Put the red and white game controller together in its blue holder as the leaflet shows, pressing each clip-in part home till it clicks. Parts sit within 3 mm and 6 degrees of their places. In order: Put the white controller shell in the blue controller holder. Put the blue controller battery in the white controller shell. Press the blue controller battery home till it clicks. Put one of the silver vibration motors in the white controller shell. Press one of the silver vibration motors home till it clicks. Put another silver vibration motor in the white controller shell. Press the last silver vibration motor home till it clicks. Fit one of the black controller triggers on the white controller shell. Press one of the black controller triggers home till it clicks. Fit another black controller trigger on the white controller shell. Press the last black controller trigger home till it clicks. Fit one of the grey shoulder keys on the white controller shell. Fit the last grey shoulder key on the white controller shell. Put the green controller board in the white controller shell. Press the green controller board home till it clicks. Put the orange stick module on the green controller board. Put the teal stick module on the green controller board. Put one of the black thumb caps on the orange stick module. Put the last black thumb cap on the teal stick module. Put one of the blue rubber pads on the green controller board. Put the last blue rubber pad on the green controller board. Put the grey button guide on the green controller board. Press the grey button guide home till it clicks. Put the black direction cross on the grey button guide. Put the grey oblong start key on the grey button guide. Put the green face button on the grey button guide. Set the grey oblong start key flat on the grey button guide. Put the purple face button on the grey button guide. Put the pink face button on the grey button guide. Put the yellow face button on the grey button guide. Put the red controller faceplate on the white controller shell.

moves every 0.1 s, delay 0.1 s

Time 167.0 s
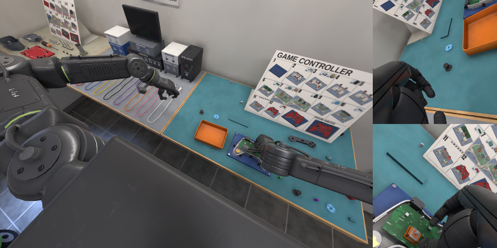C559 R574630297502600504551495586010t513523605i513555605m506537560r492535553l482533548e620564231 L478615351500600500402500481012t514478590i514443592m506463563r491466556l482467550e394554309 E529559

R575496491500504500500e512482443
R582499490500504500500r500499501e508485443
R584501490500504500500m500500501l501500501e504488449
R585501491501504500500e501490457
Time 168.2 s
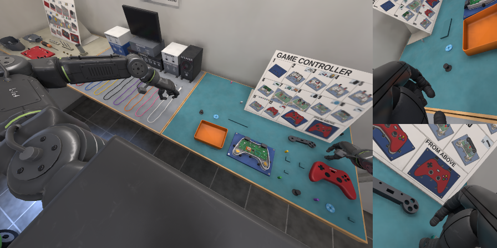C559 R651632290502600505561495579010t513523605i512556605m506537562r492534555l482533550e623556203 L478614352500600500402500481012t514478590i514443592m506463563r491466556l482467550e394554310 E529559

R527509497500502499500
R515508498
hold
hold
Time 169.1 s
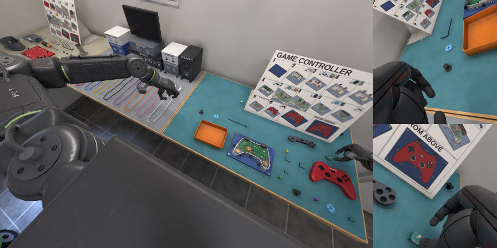C559 R658635290503600504562495578012t513523605i512557605m506537562r492534555l482533550e623557206 L478614351500600500402500481012t514478590i514443592m506463563r491466556l482467550e394554310 E529559

R498517499
R499515499
R499511499
hold
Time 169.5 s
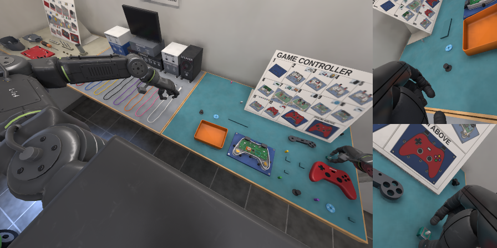C559 R658641290503600504562495578014t513521605i512558605m506537562r492534555l482533550e623560208 L478614351500600500402500481012t514478590i514443592m506463563r491466556l482467550e394554310 E529559

hold
hold
Rt500504500i500498500
R499500500500499500500t500506500i500495500
hold
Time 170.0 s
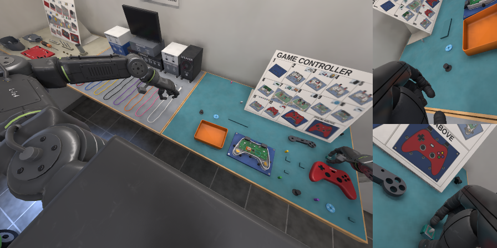C559 R658642289503600504562495578012t512522605i513557605m506537562r492534555l482533550e623560208 L478614352500600500402500481012t514478590i514443592m506463563r491466556l482467550e394554310 E529559

Rt500506500i500495500
R500501500t500505500i500495500
Rt500505500i500495500
Rt500503499i500498499
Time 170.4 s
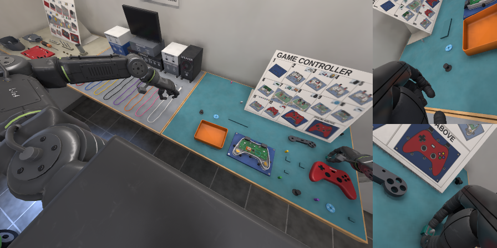C559 R658642290503600504562495579005t512527605i513552606m506537562r492534555l482533550e623560208 L478614352500600500402500481012t514478590i514443592m506463563r491466556l482467550e394554310 E529559

Rt501507498i501495498m500500499l500500499
Rt501511496i501491497m500500497r500500497l500500498
hold
Rm500500497l501500498
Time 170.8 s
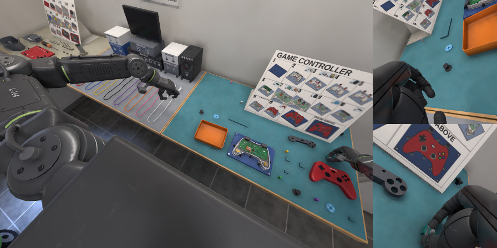C559 R658642290503600504562495579003t512529604i513551605m506537560r492534553l482533548e623560208 L478614352500600500402500481012t514478590i514443592m506463563r491466556l482467550e394554310 E529559

Rm500500497r500500498l501500498
Rr500500498
Rm500500497r500500498l500500498
R500498499
R499495499m500500498r500500498l500500498
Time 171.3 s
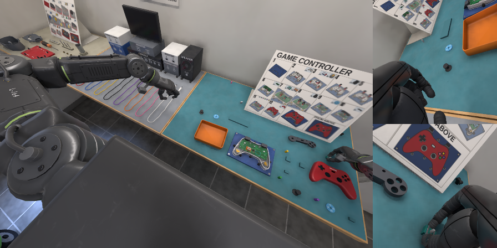C559 R658642290503600504562495579003t512529604i513551605m506537556r492534550l482533545e623560208 L478614352500600500402500481012t514478590i514443592m506463563r491466556l482467550e394554310 E529559

R496486499m500500498r500500498
R489474499
R473468500500499500500
R450469501500497500500m500501499r500501499l500501499
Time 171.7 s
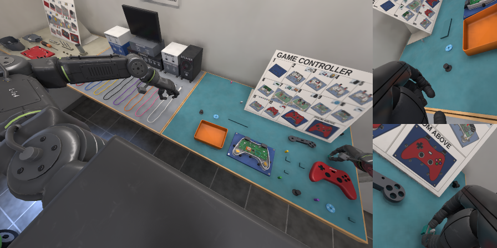C559 R653634290503600504561494579003t512529604i513551605m506537554r492534549l482533544e623558204 L478614351500600500402500481012t514478590i514443592m506463563r491466556l482467550e394554310 E529559

R430476503500496500500e499493486
R417483504500496500500e499497493
R411489504500495500500e500500504
R409492504500495501500t502509498r499501499l500501499e501502512
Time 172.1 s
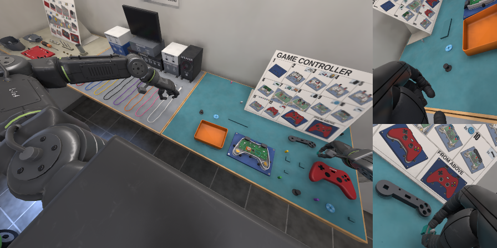C559 R630629291504600504558494581003t512529604i513551605m506538553r492534548l482534543e622557201 L478615352500600500402500481012t514478590i514443592m506463563r491466556l482467550e394554310 E529559

R408495504500495501500e502504522
R407497504500495501500e502507533
R410499503500495501500e501508542
R415501503500496501500
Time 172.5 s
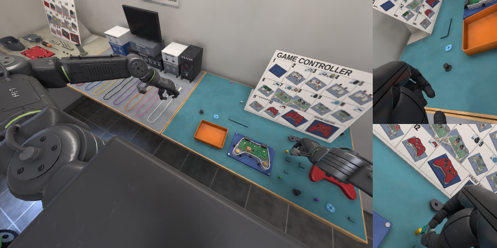C559 R600628293503600505554494584003t513529605i513551605m506538553r491535547l482535543e623558209 L478614352500600500402500481012t514478590i514443592m506463563r491466556l482467550e394554310 E529559

R427506502500496501500
R441511501
R458514500
R475515500
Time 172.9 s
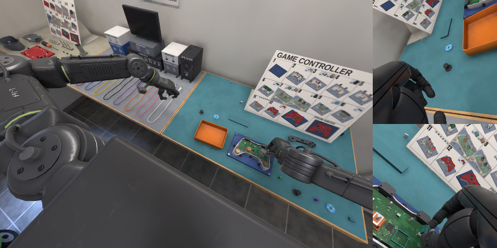C559 R580630293503600505551494586003t513529605i513551605m506538553r491535547l482535543e622563224 L478614351500600500402500481012t514478590i514443592m506463563r491466556l482467550e394554310 E529559

R488512499500499501500
R496508499
hold
hold
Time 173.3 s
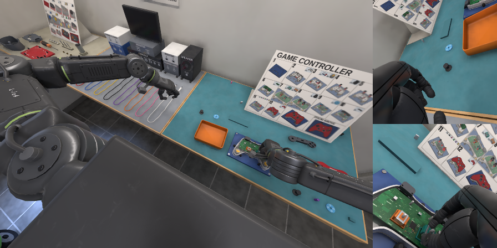C559 R576634293502600505550495586003t513529605i513551605m506538553r491535547l482535543e621566226 L478614351500600500402500481012t514478590i514443592m506463563r491466556l482467550e394554310 E529559

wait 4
R501499499
hold
Rt500509497i502490497r500501500
hold
hold
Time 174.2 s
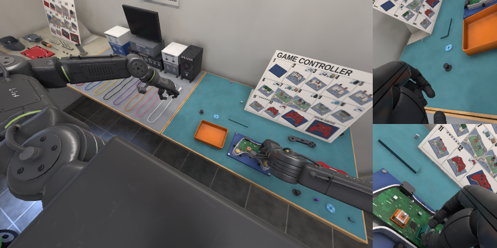C559 R577634293502600505550495586003t513529605i513551605m506538553r491536547l482535542e621566226 L478614351500600500402500481012t514478590i514443592m506463563r491466556l482467550e394554310 E529559

R500500498
R500500498500499500500
R500501498
R500503498
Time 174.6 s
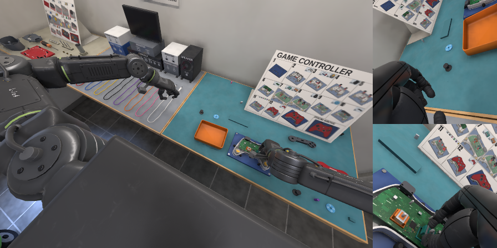C559 R577634293502600505550495587003t512529605i514551605m506538553r491536547l482535542e621566226 L478614351500600500402500481012t514478590i514443592m506463563r491466556l482467550e394554310 E529559

R500505498500499500500
R500506498e499500503
R500507499
R500507499
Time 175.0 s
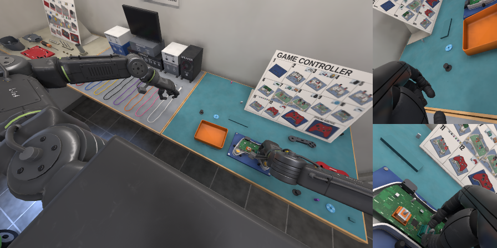C559 R577635293502600505549495587003t513529605i514551605m506538553r491536547l482535542e621566226 L478614351500600500402500481012t514478590i514443592m506463563r491466556l482467550e394554310 E529559

R501507499
R501500499
hold
hold
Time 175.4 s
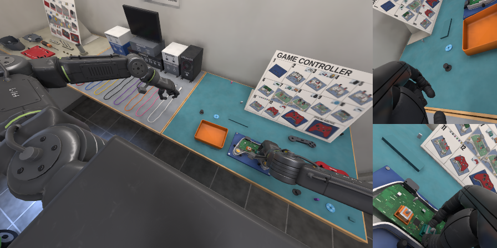C559 R577636293502600505549495587003t512529604i514551605m506538553r491536547l482535542e621566227 L478614352500600500402500481012t514478590i514443592m506463563r491466556l482467550e395554310 E529559

hold
hold
hold
hold
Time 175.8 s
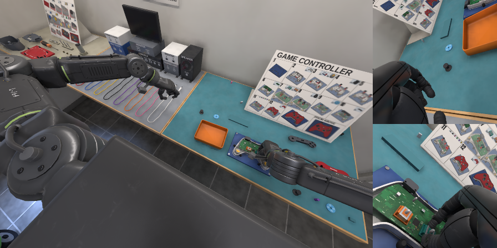C559 R577635293502600505549495587003t513528605i514550605m506538553r491536547l482535542e621566226 L478614352500600500402500481012t514478590i514443592m506463563r491466556l482467550e394554310 E529559

Lt500501502i500499503m500500501
Lt500507509i500491510m499499513
Rt502509497i501491497 Lt501520514i501478513m498484533
Lt501526511i502475509m499463539
Lt499525504i505481503m501455528
Lt498515499i505492500m502465511
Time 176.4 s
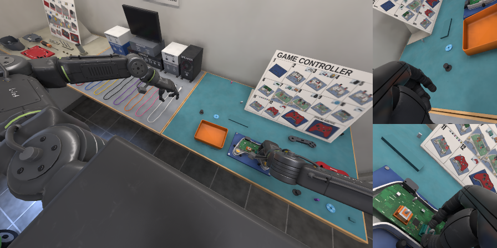C559 R577635293502600505549495587003t513528604i514550605m506538553r491536547l482535542e621566226 L478614352500600500402500481058t515500605i515418605m504440601r491466556l482467550e394554310 E529559

Li504495499m501479501
Lm500490499
hold
Ri501493498 Lt500496501i500501500m500500499
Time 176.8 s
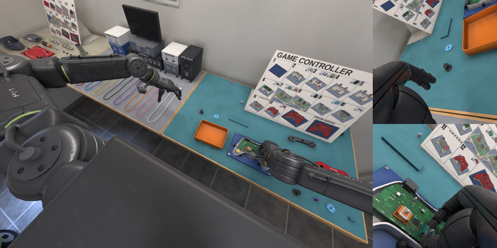C559 R577635293502600505549495587003t513528604i514550605m506538553r491536547l482535542e621566226 L478614352500600500402500481080t513511603i520411604m505411605r491466556l482467550e394554310 E529559

Rt500504499i500497499 L505500499t500489501i500507501m500507500
Rt500499500i500501500 L512502499500501500500t500484501i500512501m500512500
R501499499 L526506500500503500500i500513500m500513500
Rt500498500i500501500 L542510501500505500500t500489500i500512500m500512500
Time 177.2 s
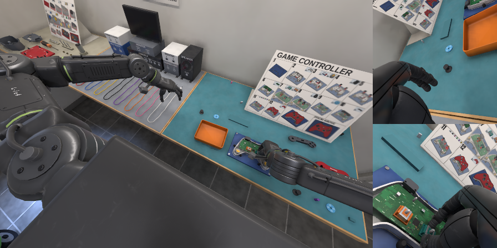C559 R577635293502600505549495587005t513527605i513552606m506538553r491536547l482535542e621566227 L481615352500600500402500482061t513496605i520423605m505422605r491466556l482467550e397554313 E529559

R501496499t500498500i500502500 L559514502500507500500t500488500i500512500m500512500
R500493499t500497500i500503500 L571517503500509500500t500488500i500512500m500512500
R501486497500498500500 L574521503501509500500t500495500i500510500m500511500e566504545
R503478494500495500500m500499504r500498503l500499501 L569526502501508500500t500497500i500505500m500505500e567508538
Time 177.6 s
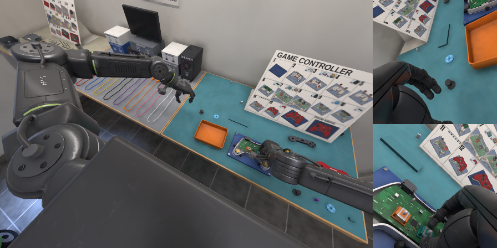C559 R577633293502600505549495587010t513524605i513554606m506538553r491536547l482535542e621565226 L502621353500600499400499491034t513484605i520437605m505437605r491466556l482467550e413554327 E529559

R509475487500486500500t500499500i499501500m499500505r500498505l501498504 L555530500501507499500t500500499i500501500m501500500e556511527
R516477478499476500500m499500505r500499504l500499503 L540532499501505499500t500494499i500502499m500502499r500500499l501500499
R522484470498467500500r500500502l501499505 L524529499t500498500i500501500m500502500r500501500l501500500
R526491465498461500500m500500502r500500502l500499503 L512522499t500498500i500502500r500500499
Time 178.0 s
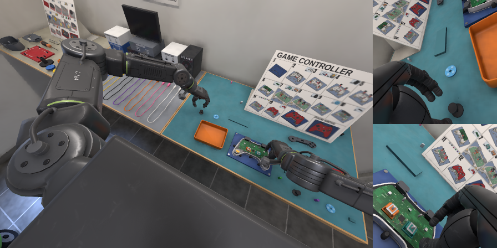C559 R582626286501600503522497597011t513523605i513555606m505538559r491534552l482533547e623558210 L518632354500600500400500498028t513481604i520440605m505440605r491466555l482467550e429558334 E529559

R527496463499458501500m500500502l500499503 L504514499t500502501i500499501m500499501r500500501
R527499463499457501500r500500502 Lt500501500i500499500m500500501
R528500465500458501500m500500502r500500502l500500502 Li500499500m500501500
R528501467500458501500l501500501 Lm500501500
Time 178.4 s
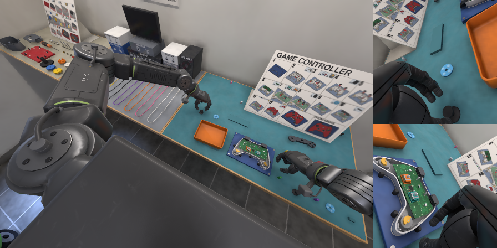C559 R590626275500600500480500598011t513523605i513555606m505538560r491534554l482533549e619555187 L518635354500600500400500498030t513482604i520439605m505440606r491466556l483467550e431560335 E529559

R528503467501458501500r500500502 Li500501500
R528504466500457501500m500499501r500500501
R526505467500458501500
R523506469500460501500
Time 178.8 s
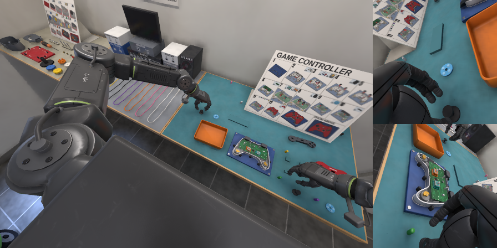C559 R601628263500600500433500574010t513523605i513555606m505537562r491534555l482533550e616556179 L518635354500600500400500498029t513482604i520440605m505440606r491466556l483467550e431560335 E529559

R520509473500466500500m500500501
R516513478500473500500
R511515484499480500500
R506515490499488500500
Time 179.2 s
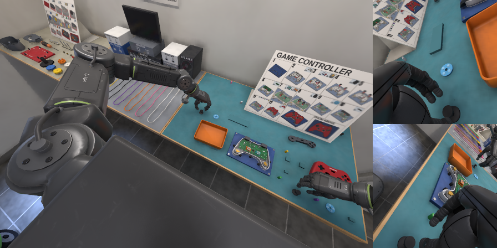C559 R606632257500600501415499553010t513523605i513555606m505537563r491534555l482533550e617556181 L518635354500600500400500498029t513482604i520440605m505440606r491466556l483467550e431560335 E529559

R503512494
hold
hold
hold
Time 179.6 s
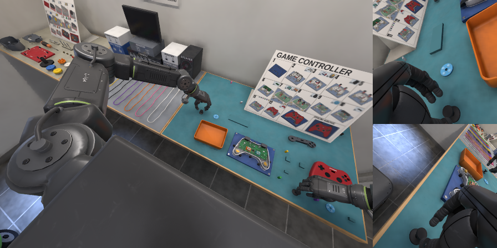C559 R607635255500600500412500548010t513523605i513555606m505537563r491534555l482533550e617556182 L518635354500600500400500498029t513482604i520440605m505440606r491466556l483467550e431560335 E529559

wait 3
R498499500
hold
R498499500
hold
hold
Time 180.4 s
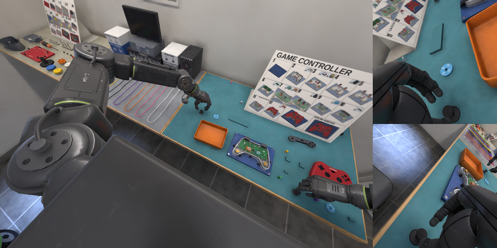C559 R606635255500600500413500548010t513523605i513555606m505537563r491534555l482533550e617556182 L518635354500600500400500498029t513482604i520440605m505440606r491466556l483467550e431560335 E529559

Rt500499500i500502500
Rt500492501i500510501m499501509
Rt500480502i502521502m499509527
Rt500472499i505527499m499533539
Rt500474497i504521497m500551531
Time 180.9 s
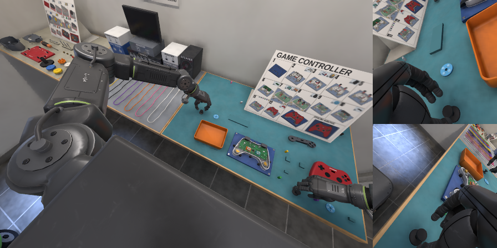C559 R606635255500600500412500548043t513505606i515576607m504546590r491534555l482533550e617556182 L518635354500600500400500498029t513482604i520440605m505440606r491466556l483467550e431560335 E529559

Ri505513497m501538515
Rm501522502
Rm501509500
hold
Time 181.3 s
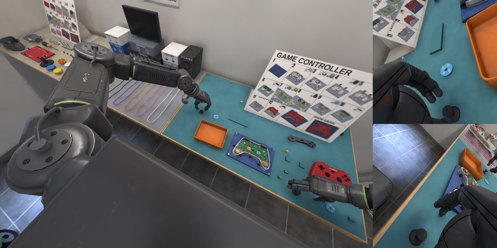C559 R606635255500600500412500548081t512490603i519589604m505587605r491534555l482533550e617556182 L518635354500600500400500498029t513482604i520440605m505440606r491466556l483467550e431560335 E529559

hold
Rt500504501i500499500m500499500 L499504500
Rt500512501i500494501m500493500 L499508500
Rt500516501i500488501m500488500 L499513500
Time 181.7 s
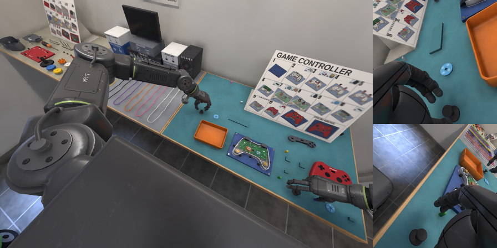C559 R606635255500600500413500548075t513497604i519585605m505585605r491534555l482533550e617556182 L518636354500600500400500498029t513482604i520440605m505440606r491466556l483467550e431561335 E529559

Rt500514501i501486501m500488500 L499515500
Rt500512500i501488500m500488500 L499514500
Rt500513500i500489500m500488500 L499511499
Rt500511500i500489500m500488500
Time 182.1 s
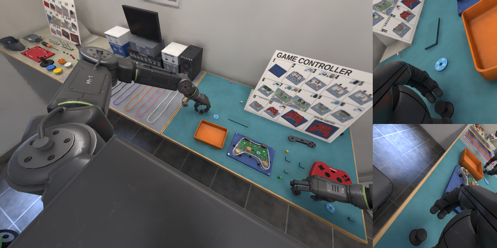C559 R606635255500600500412500548047t513511605i520570606m505571605r491534555l482533550e617556182 L518641354500600500400500498029t513482604i520440605m505440606r491466556l483467550e432563335 E529559

Rt500504500i500490500m500489500
Rt500503500i500495500m500495500
Rt500500499m500499500
Rt500506499i500497499m500498499r500500499l500500499
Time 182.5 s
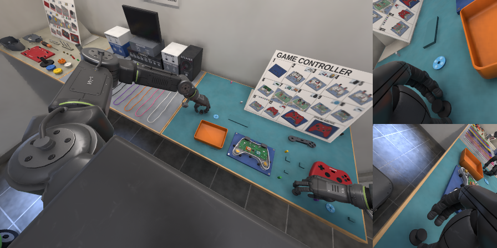C559 R606635255500600500413500548029t513519604i520560605m505561605r492534555l482533550e617556182 L518641354500600500400500498029t513482604i520440605m505440606r491466556l483467550e432563335 E529559

Rt500499500i500498500m500499500r500500501l500501500
Rt500504499i500497499m500497499r500500499l500500499 Lt500496500i500505500m500506499
Rt500499500i500500501m500499500r500500501l500500501 L500500499
Ri500501500 Lt500496500i500505500m500506500
Lt500496500i500505500m500505500
Li500505500m500504500
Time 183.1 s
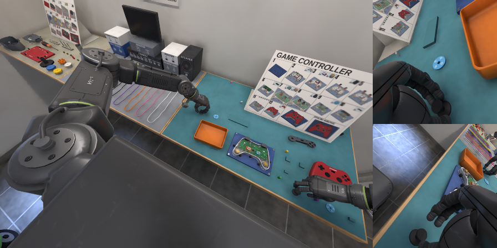C559 R606635255500600500413500548028t512519604i520560605m505560605r492534556l482533550e617556182 L518641354500600500400500498019t513478604i520446605m505446605r491466556l483467550e432563335 E529559

Lt499497500i500505500m500505500
Lt499496500i500505500m500505500
Lt500496500i500505500m500505500
Lt500496500i500506500m500505500
